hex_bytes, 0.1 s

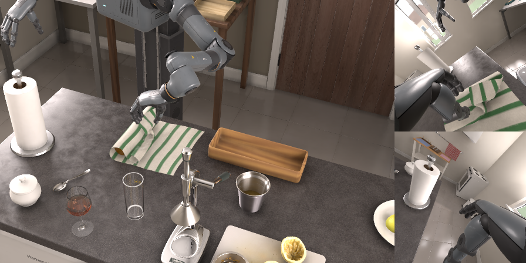R -568 893 1586, 0 100 0, -69 0 -72, 96, tips 17 -13 122, 29 106 123, 6 107 125, -18 107 121. L -129 1047 1343, -13 99 2, 96 13 -23, 36, tips 17 -20 124, 26 -73 124, 6 -73 125, -15 -73 121. Camera 1149, 2 63 77, 100 -3 0

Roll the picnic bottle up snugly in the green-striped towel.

8008008008008008000008008008008008008008008008008008008007FF7F98058008008009F6800800800800800800800800800800800800
